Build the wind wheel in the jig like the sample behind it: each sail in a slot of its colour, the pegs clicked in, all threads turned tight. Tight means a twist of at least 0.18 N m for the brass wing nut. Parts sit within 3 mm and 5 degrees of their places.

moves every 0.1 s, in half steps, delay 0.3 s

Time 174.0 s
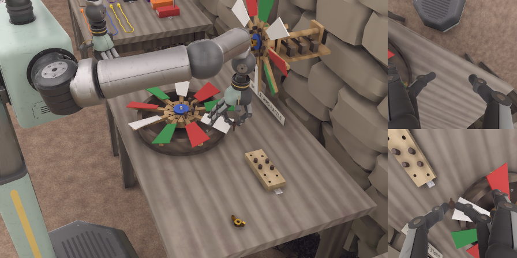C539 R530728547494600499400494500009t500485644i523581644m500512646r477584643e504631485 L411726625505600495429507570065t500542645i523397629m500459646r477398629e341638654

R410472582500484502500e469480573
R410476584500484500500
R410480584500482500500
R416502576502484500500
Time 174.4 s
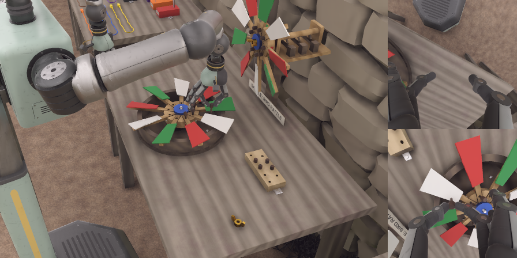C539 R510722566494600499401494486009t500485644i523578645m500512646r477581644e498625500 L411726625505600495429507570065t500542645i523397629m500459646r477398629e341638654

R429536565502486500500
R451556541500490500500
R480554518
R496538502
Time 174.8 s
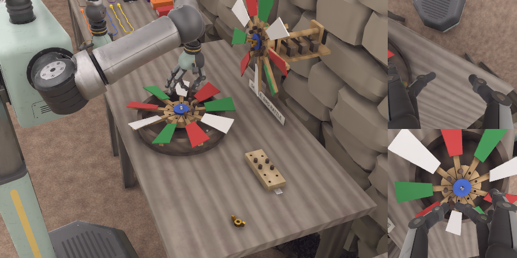C539 R492721584495600498404494474009t500485644i523578645m500512646r477580644e490627516 L410726625505600495429507570065t500542645i523397629m500459646r477398629e341638654

R498516496
hold
hold
R500498498
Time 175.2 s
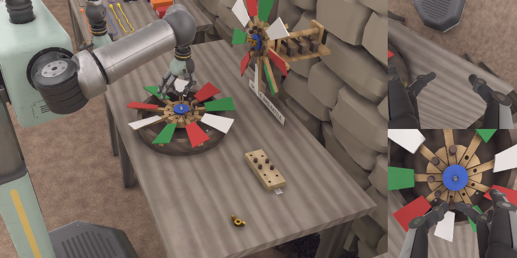C539 R487732588495600497404494471009t500485644i523578645m500512646r477580644e489633520 L411726625505600495429507570065t500542645i523397629m500459646r477398629e341638654

R500500498
R498502496
R498504496500500502500
R500506496
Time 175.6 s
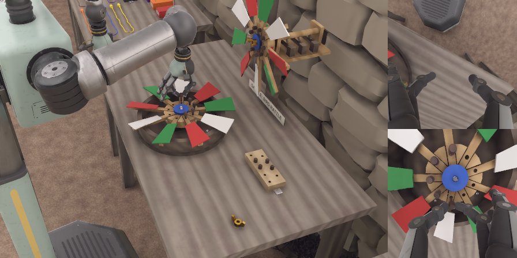C539 R487732588495600498404494471009t500485644i523578645m500512646r477580644e489633520 L411726625505600495429507570065t500542645i523397629m500459646r477398629e341638654

R500506498
R498506498
hold
hold
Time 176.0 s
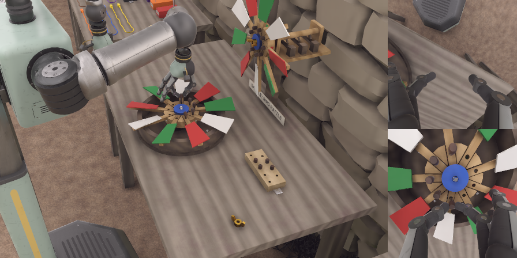C539 R487733588494600497404493471009t500485644i523578645m500512646r477580644e489634520 L411726625505600495429507570065t500542645i523397629m500459646r477398629e341638654

R500498496
hold
hold
hold
hold
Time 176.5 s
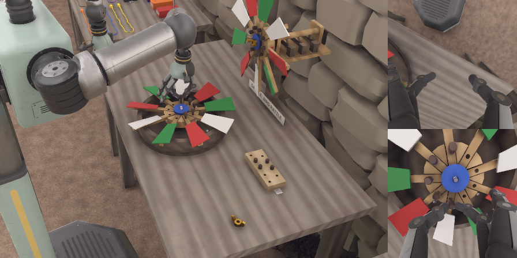C539 R487734588494600497404493471009t500485644i523578645m500512646r477580644e489634521 L411726625505600495429507570065t500542645i523397629m500459646r477398629e341638654

R500498496
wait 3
R500502496502500498500
R500506496
R498508496502500500500
R498506498
R498502498502500500500
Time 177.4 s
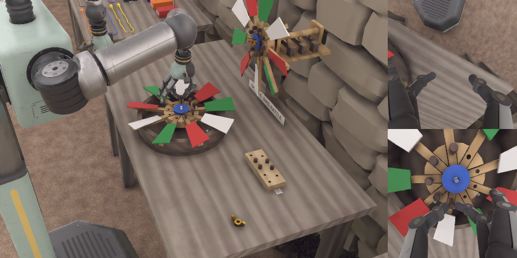C539 R487735588495600498404494471009t500485644i523578645m500512646r477580644e489635520 L411726625505600495429507570065t500542645i523397629m500459646r477398629e341638654

Rt500506498m500491497r500499500
Rt500502499m500497499
R500500496t500499500m500501500r500501500
Rr500501500
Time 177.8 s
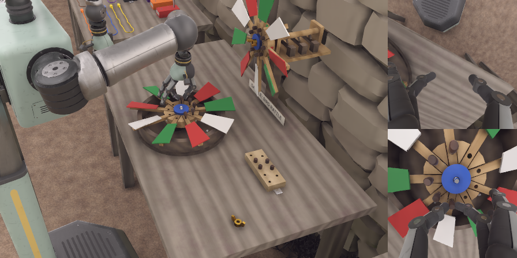C539 R487735588494600499404494471009t500485644i523578645m500512646r477580645e490635519 L411726625505600495429507570065t500542645i523397629m500459646r477398629e341638654

Rt500499500
R498498498t500499500m500501500
Rt500497500m500502500
Rt500497500m500502500
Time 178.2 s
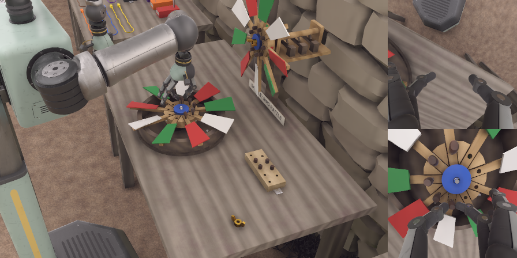C539 R487736588494600499404494471012t500484645i523578645m500514647r477581644e490635519 L411726625505600495429507570065t500542645i523397629m500459646r477398629e341638654

Rt500498500i500504498m500503500r500504498
R500486496i500514492r500512493
R500466496i500515491r500513492
R512452482500498500500i500515490r500511493
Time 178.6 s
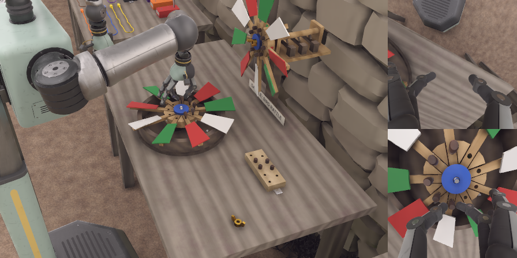C539 R487735588494600499404494471017t500481645i523579645m500516647r477581644e490635519 L411726625505600495429507570065t500542645i523397629m500459646r477398629e341638654

R539448457i500512491r500509493e517462462
R563464429500496500500t500498500i500509493m500502500r500508494e529466441
R580494414r500507494
R586516408500496502500i500503498m500502500
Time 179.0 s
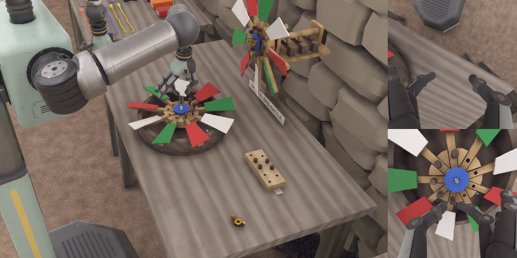C539 R491727584495600499405494470018t500481645i523596634m500517647r477595635e492629514 L410726625505600495429507570065t500542645i523397629m500459646r477398629e341638654

R588524408498494502500
R586524408498494500500
R584524408
R586524406500496500500e517508444
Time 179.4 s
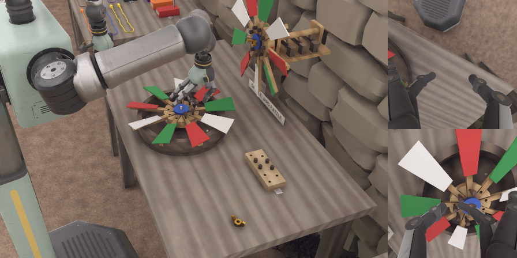C539 R510728565494600499406493467022t500479645i523603629m500519647r477602630e500628498 L411726625505600495429507570065t500542645i523397629m500459646r477398629e341638654

R588524406500494500500e511504454
R590522406e513522454
R586522410500496498500e513532462
R582524410498496500500e511534468
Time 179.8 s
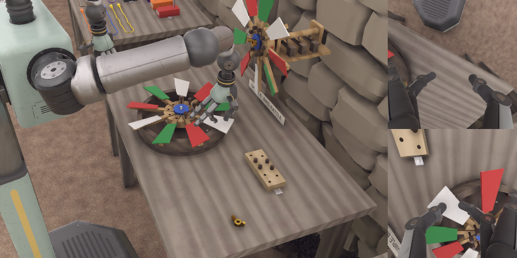C539 R529734545493600498407493463022t500479645i523602630m500519647r477602630e504629485 L411726625505600495429507570065t500542645i523397629m500459646r477398629e341638654

R582524412498496500500e508538478
R563526429500496500500
R541526453
R520518476500498498500
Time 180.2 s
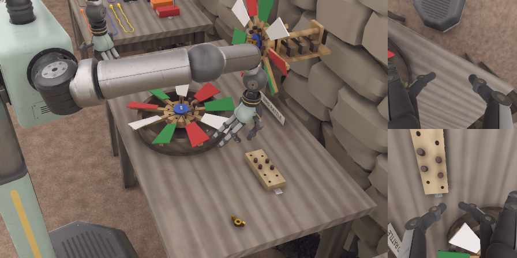C539 R545739528493600497408493461022t500479645i523602630m500519647r477602630e506634478 L411726625505600495429507570065t500542645i523397629m500459646r477398629e341638654

R506508490
hold
hold
hold
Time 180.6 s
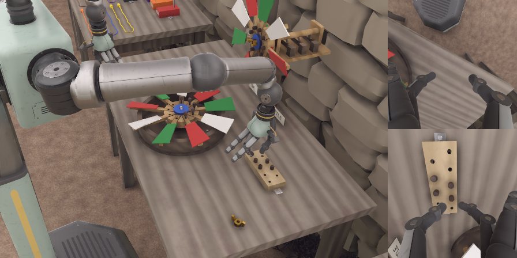C539 R554744520493600497409493459022t500479645i523602630m500519647r477602630e507640476 L411726625505600495429507570065t500542645i523397629m500459646r477398629e341638654

hold
R496498500
hold
R498498500
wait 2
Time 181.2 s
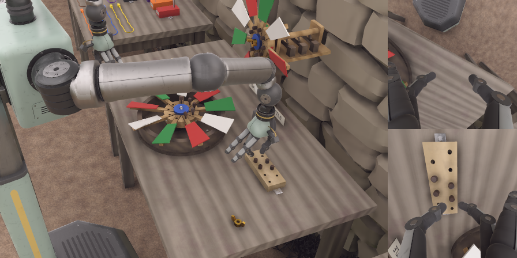C539 R553744520494600497409493459022t500479645i523602630m500519647r477602630e507640476 L411726625505600495429507570065t500542645i523397629m500459646r477398629e341638654

hold
R496516498
R496534498t500501500m500498500e504534508
R498536498t500504500m500495500e500540510
R500528496m500495500
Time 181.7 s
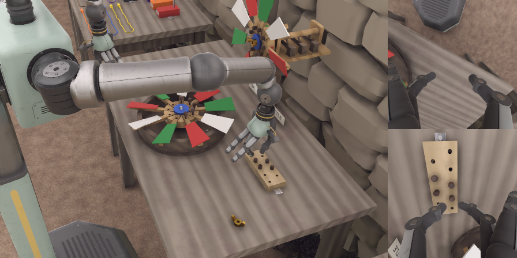C539 R554744520494600497409493459022t500479645i523602630m500519647r477602630e507641477 L411726625505600495429507570065t500542645i523397629m500459646r477398629e341638654

R498514498t500504500m500494500
Rt500504500m500494500
Rt500504501m500494500
Rt500501500m500498499
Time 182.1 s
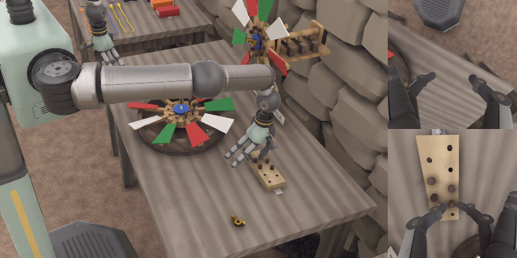C539 R554751520493600497409493459015t500482645i523602630m500515647r477602630e507646478 L411726625505600495429507570065t500542645i523397629m500459646r477398629e341638654

Rt500503499m500493497r500499501
Rt500506497i500497503m500489495r500496504
Rt500508496i500493506m500487494r500494505
Ri500492506r500492506
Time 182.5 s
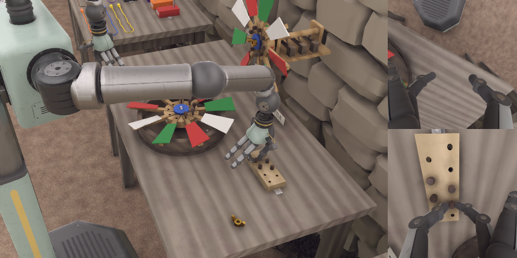C539 R553751520494600498409493459011t500484645i523602630m500513648r477602630e507646477 L411726625505600495429507570065t500542645i523397629m500459646r477398629e341638654

Rt500508497i500493506m500486494r500493506
Ri500494505r500496503
R498488498i500493504m500487495r500498501
R498472498i500496503
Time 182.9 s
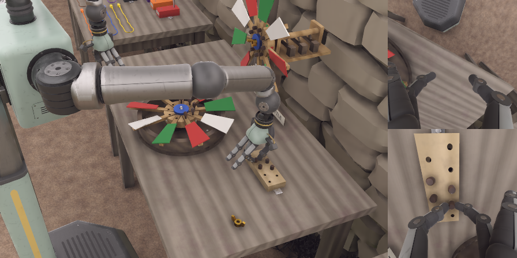C539 R553751520494600497409493459009t500485644i523595636m500511646r477593637e507646477 L411726625505600495429507570065t500542645i523397629m500459646r477398629e341638654

R498456498r500498501
R498444498r500496502
R482434510i500501499r500495503
R453430527500498500500r500495503
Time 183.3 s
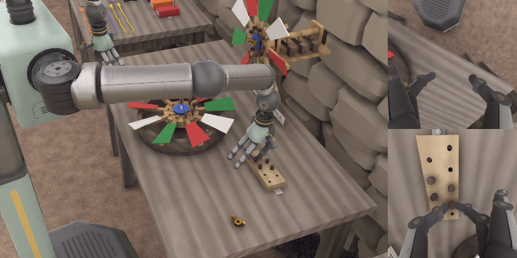C539 R553748520494600497409493459009t500485644i523587641m500511647r477589640e507643476 L411726625505600495429507570065t500542645i523397629m500459646r477398629e341638654

R425438545500496500500r500495502
R407454556498494500500i500498501r500497501
R401466562498492500500i500496502r500497501e494470516
R399472564500492500500r500496502e491462528
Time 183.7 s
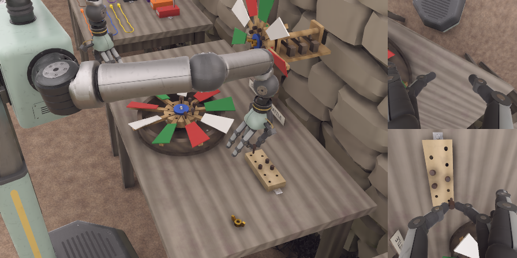C539 R547734524494600497409494458009t500485644i523588640m500511647r477584643e506635472 L411726625505600495429507570065t500542645i523397629m500459646r477398629e341638654

R399474562500492500500i500496502e491468534
R399474560500492502500i500496502e491480538
R399474562502492502500e487474548
R401472562500494500500i500497501e483468554
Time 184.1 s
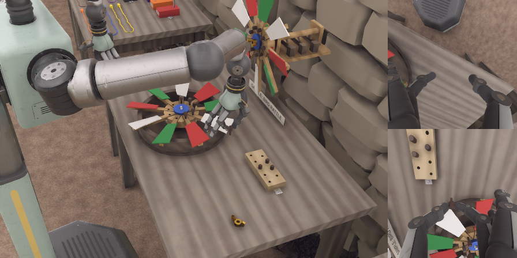C539 R525726538495600496412494453009t500485644i523584642m500511647r477579645e505627476 L411726625505600495429507570065t500542645i523397629m500459646r477398629e341638654

R397474562500494500500e481476562
R399482562500492500500i500497501e481488564
R409504556500492502500e483504566
R423540544500494502500
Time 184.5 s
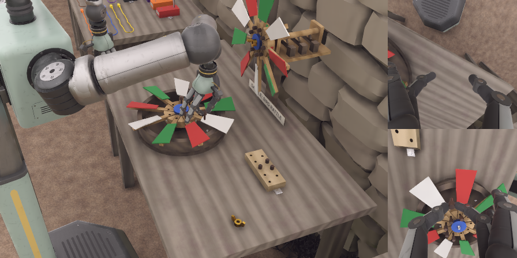C539 R506722550496600496414494449009t500485644i523581644m500511647r477578645e502622484 L411726625505600495429507570065t500542645i523397629m500459646r477398629e341638654

R449558527
R478554512502498500500
R494536500
R498516496
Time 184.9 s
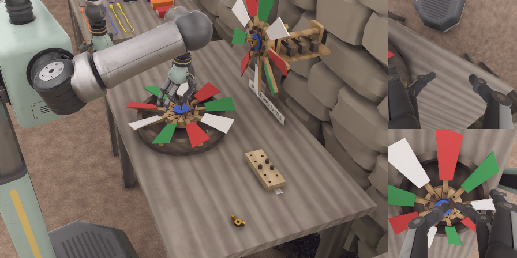C539 R485725563496600495417494444009t500485644i523578645m500511647r477578645e498625500 L410726625505600495429507570065t500542645i523397629m500459646r477398629e341638654

hold
R500498498
hold
R500498496502500500500
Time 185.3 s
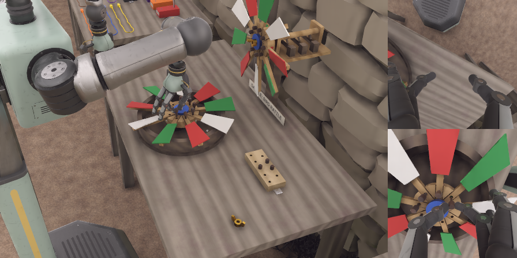C539 R483732564496600496417494444009t500485644i523578645m500511647r477578645e499628501 L411726625505600495429507570065t500542645i523397629m500459646r477398629e341638654

R500500494504500500500
R500502494
R500506496502500500500
R500506498
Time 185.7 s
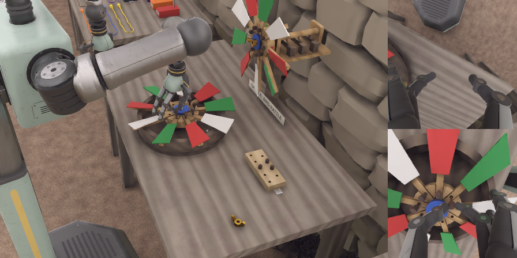C539 R483732564496600497417495444009t500485644i523578645m500511647r477578645e499629500 L411726625505600495429507570065t500542645i523397629m500459646r477398629e341638654

R498506498
hold
hold
hold
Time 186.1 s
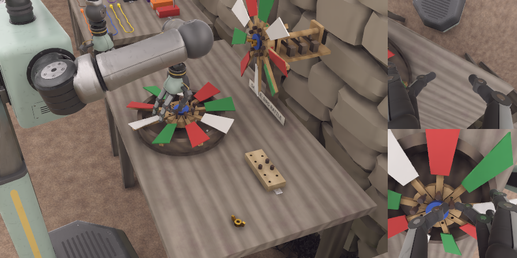C539 R484733564496600498417495444009t500485644i523578645m500511647r477578645e500630500 L411726625505600495429507570065t500542645i523397629m500459646r477398629e341638654

hold
hold
R502500496
hold
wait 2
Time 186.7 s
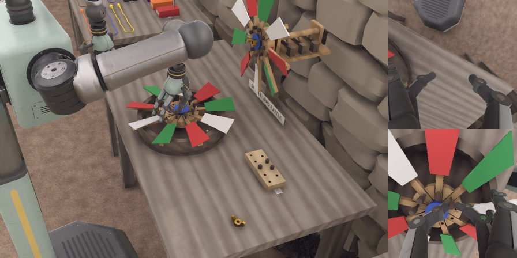C539 R483734564496600498417495444009t500485644i523578645m500511647r477578645e500630499 L411726625505600495429507570065t500542645i523397629m500459646r477398629e341638654

R498502496
R498506496502500502500
R498506498
R500506498
hold
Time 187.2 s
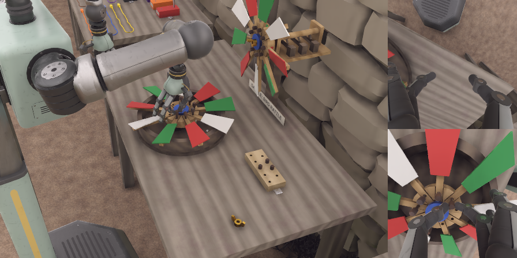C539 R483734563495600498417495444009t500485644i523578645m500511647r477578645e500630499 L411726625505600495429507570065t500542645i523397629m500459646r477398629e341638654

Rt500506498m500490496
Rt500502499m500497499
R500498496t500499500m500501500
hold
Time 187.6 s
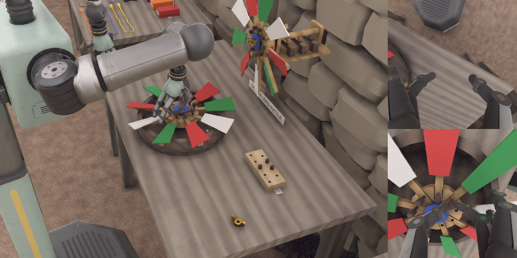C539 R483735564495600499417495444009t500485644i523578645m500511647r477578645e500631499 L411726625505600495429507570065t500542645i523397629m500459646r477398629e341638654

Rt500499500
Rt500499500m500501500
Rt500497500m500503500
Rt500497500
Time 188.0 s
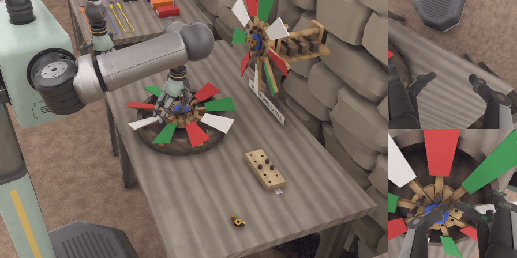C539 R484735563495600499417495444012t500483644i523578645m500513647r477578645e500631499 L411726625505600495429507570065t500542645i523397629m500459646r477398629e341638654

Ri500504498r500505498
R498482498t500499500i500513493m500502500r500514492
R498454498t500501500i500514492r500515491
R522452482t500501500i500513492r500513491
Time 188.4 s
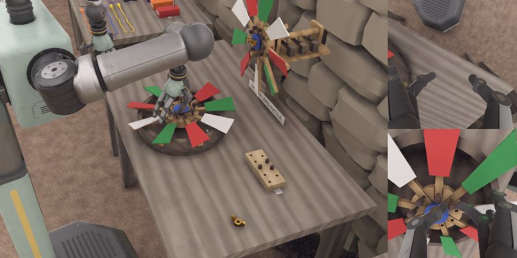C539 R484735563495600499417495444016t500481645i523578645m500515647r477578645e500631499 L411726625505600495429507570065t500542645i523397629m500459646r477398629e341638654

R565476453500502500500i500511492r500512491
R597500434t500498501i500509493m500503500r500509493e515492440
R609510428i500507494
R607512428t500498500r500504497
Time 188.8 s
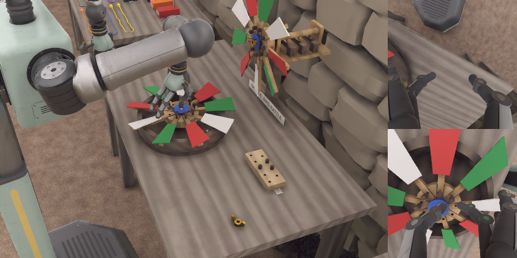C539 R487728561495600499417495444018t500481645i523593636m500517647r477594636e501627492 L410726625505600495429507570065t500542645i523397629m500459646r477398629e341638654

R605512428498502500500
R605510430
R607512428i500501500
R605512430
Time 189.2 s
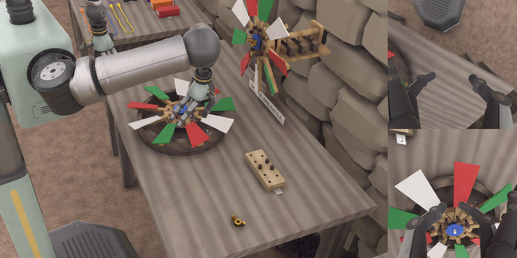C539 R511730546494600499417494445022t500479645i523601630m500520647r477602629e504627479 L411726625505600495429507570065t500542645i523397629m500459646r477398629e341638654

R605512430498502498500
R605512430
R603514428498502500500
R601516432e506546522
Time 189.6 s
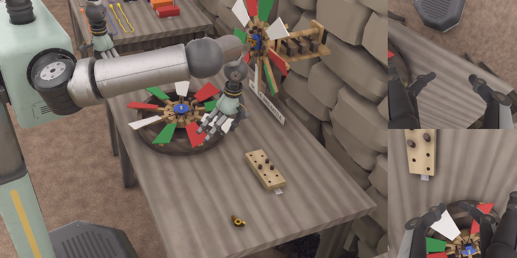C539 R531733533494600498417494445023t500479645i523603629m500520647r477603629e505629474 L411726625505600495429507570065t500542645i523397629m500459646r477398629e341638654

R597524436e505560538
R573532449
R543536471
R518528488
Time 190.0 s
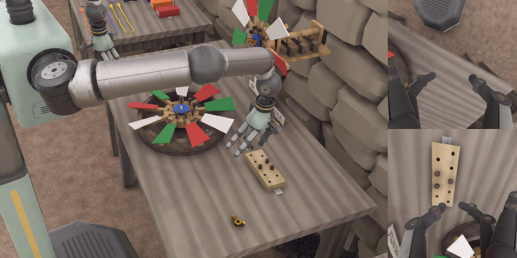C539 R558737516493600497416493447023t500479645i523603629m500520647r477603629e506639478 L411726625505600495429507570065t500542645i523397629m500459646r477398629e341638654

R502512496
hold
hold
hold
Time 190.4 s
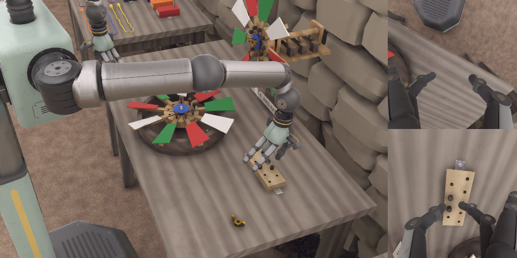C539 R566744511493600497416493446023t500479645i523603629m500520647r477603629e506645483 L411726625505600495429507570065t500542645i523397629m500459646r477398629e341638654

hold
hold
hold
R496498498
hold
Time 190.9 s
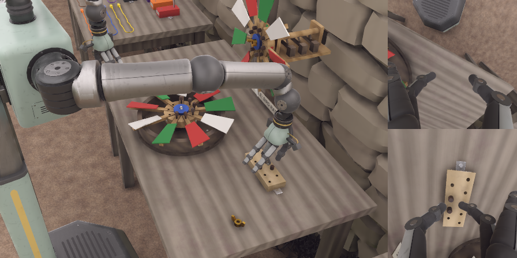C539 R566744511494600497416493446023t500479645i523603629m500520647r477603629e506645482 L411726625505600495429507570065t500542645i523397629m500459646r477398629e341638654

hold
R498518500
R498534500t500501500m500497499
R496536498498502500500t500505500m500494499
R498524498
R496514498t500505500m500496500
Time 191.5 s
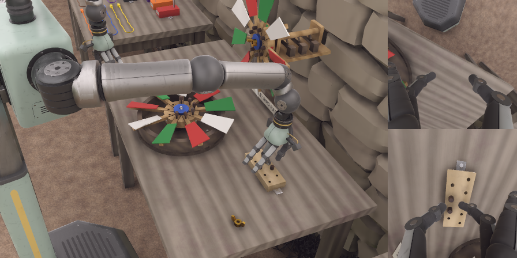C539 R566745511494600497416493447023t500479645i523603629m500520647r477603629e506646483 L411726625505600495429507570065t500542645i523397629m500459646r477398629e341638654

Rt500505500m500496500
Rt500505500m500496500
Rt500501500m500499500
Rt500504498i500499501m500495498r500498502
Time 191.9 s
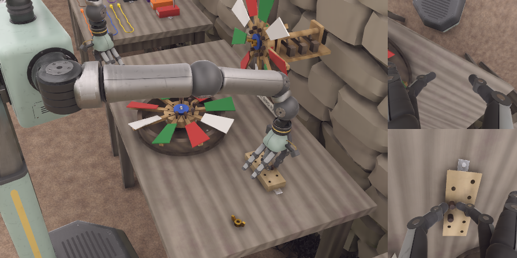C539 R566752511494600496415493447012t500484645i523603629m500514646r477603629e505651486 L411726625505600495429507570065t500542645i523397629m500459646r477398629e341638654

Rt500507497i500496504m500490496r500495504
Rt500508496i500492506m500488494r500494505
R496498498i500493506m500489495r500494505
R496494498t500509497i500494505m500489496r500494505
R496480498i500493505r500494505
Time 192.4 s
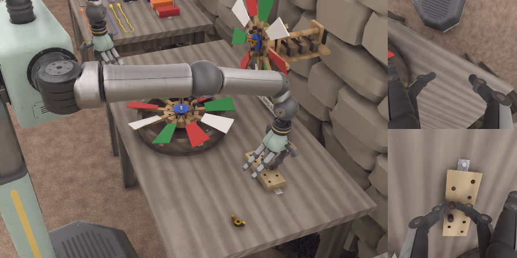C539 R566752511494600496415493447009t500485645i523600631m500512646r477599632e505651486 L411726625505600495429507570065t500542645i523397629m500459646r477398629e341638654

R496464498t500509497r500493505
R498448498
R490440500i500496503m500488495
R462434519i500495503r500498501
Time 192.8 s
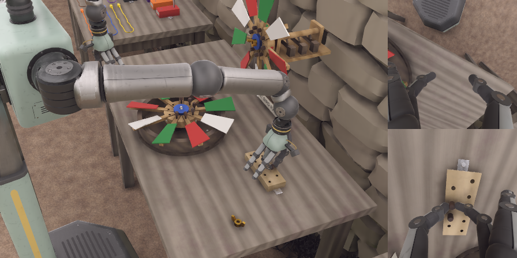C539 R566749511494600496415493447009t500486645i523591639m500512646r477593637e506648484 L411726625505600495429507570065t500542645i523397629m500459646r477398629e341638654

R429434541i500497502r500498501
R405448558i500500499r500497501
R393466566500498500500i500500499r500496502
R391476570i500499501r500495502
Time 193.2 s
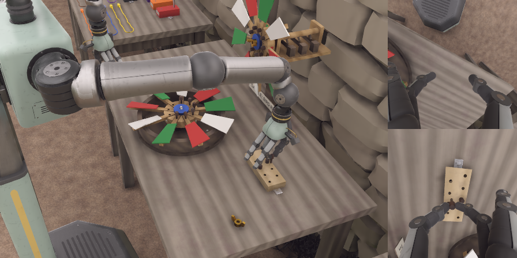C539 R563738513494600496415493447009t500486645i523587641m500512646r477588640e506640479 L411726625505600495429507570065t500542645i523397629m500459646r477398629e341638654

R389476572i500495503r500495503e494474508
R391476572i500496502r500495502e492470522
R389476570i500501499r500496502
R389476568502500502500i500500499e491478540
